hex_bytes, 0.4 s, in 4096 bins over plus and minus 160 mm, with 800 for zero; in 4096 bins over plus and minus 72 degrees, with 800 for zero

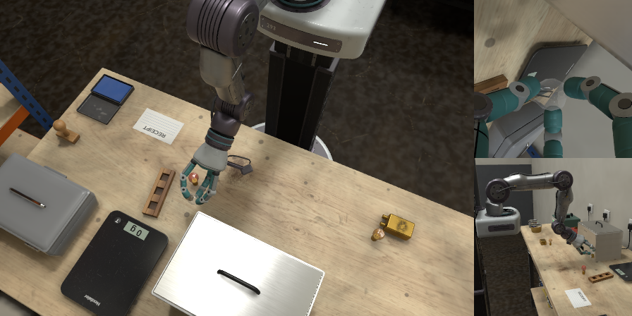R -118 766 303, -41 61 -67, -29 -79 -54, 22, tips 0 -18 123, 14 8 122, -15 9 123. Camera 875, -3 89 46, 100 3 0

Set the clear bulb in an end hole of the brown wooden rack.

5B488A90C7447A8B55F0E800800800800800800800800800
